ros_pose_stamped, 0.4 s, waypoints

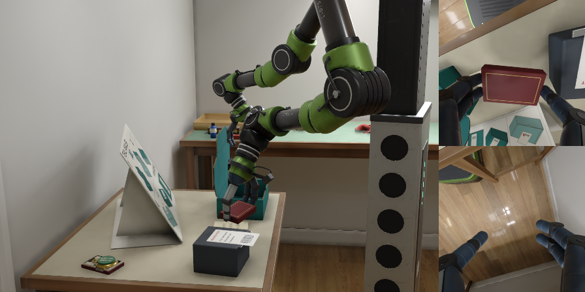R 507 -426 130, 0 0 -100, 100 0 0, 74, tips 0 -46 145, 12 45 147, -12 45 147. L 264 176 102, 19 -14 -97, 18 98 -11, 83, tips 0 51 146, 12 -49 147, -12 -49 147. Base. Camera -281 1402 583, 43 -88 -23, -90 -43 -2
right_pose: {position: {x: 0.5069, y: -0.4258, z: 0.1299}, orientation: {x: -0.707, y: -0.707, z: 0.000, w: 0.001}}
right_gripper: {position: 0.0736}
right_thumb: {thumb_x: 0.0000, thumb_y: -0.0460, thumb_z: 0.1455}
right_index: {index_x: 0.0115, index_y: 0.0446, index_z: 0.1467}
right_middle: {middle_x: -0.0115, middle_y: 0.0446, middle_z: 0.1467}
left_pose: {position: {x: 0.2643, y: 0.1760, z: 0.1020}, orientation: {x: 0.087, y: 0.989, z: -0.062, w: 0.099}}
left_gripper: {position: 0.0829}
left_thumb: {thumb_x: 0.0000, thumb_y: 0.0506, thumb_z: 0.1456}
left_index: {index_x: 0.0115, index_y: -0.0494, index_z: 0.1468}
left_middle: {middle_x: -0.0115, middle_y: -0.0495, middle_z: 0.1468}
base: {forward: 0.0000, left: 0.0000, turn_left: 0.000}

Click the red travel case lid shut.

right_pose: {position: {x: 0.5067, y: -0.4258, z: 0.1298}, orientation: {x: -0.707, y: -0.707, z: 0.001, w: 0.001}}
right_gripper: {position: 0.0741}
right_thumb: {thumb_x: 0.0000, thumb_y: -0.0463, thumb_z: 0.1455}
right_index: {index_x: 0.0115, index_y: 0.0450, index_z: 0.1467}
right_middle: {middle_x: -0.0115, middle_y: 0.0450, middle_z: 0.1467}
left_pose: {position: {x: 0.2789, y: 0.1926, z: 0.1245}, orientation: {x: -0.234, y: 0.959, z: -0.084, w: 0.135}}
left_gripper: {position: 0.0681}
left_thumb: {thumb_x: 0.0000, thumb_y: 0.0377, thumb_z: 0.1453}
left_index: {index_x: 0.0115, index_y: -0.0380, index_z: 0.1466}
left_middle: {middle_x: -0.0115, middle_y: -0.0380, middle_z: 0.1466}
